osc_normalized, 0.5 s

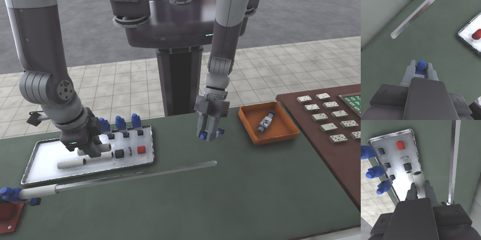R 445 -332 952, 1 0 -100, 100 0 1, 23. L 426 -3 908, 54 -27 -80, -73 -62 -29, 29. Base. Camera 733 -126 1390, -62 9 -78, 16 99 -2

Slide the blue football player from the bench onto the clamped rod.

[0.000, 0.000, 0.000, 0.000, 0.000, 0.000, 0.64, 0.254, 0.199, 0.158, -0.430, -0.556, 0.513, 0.55, 0.000, 0.000, 0.000]
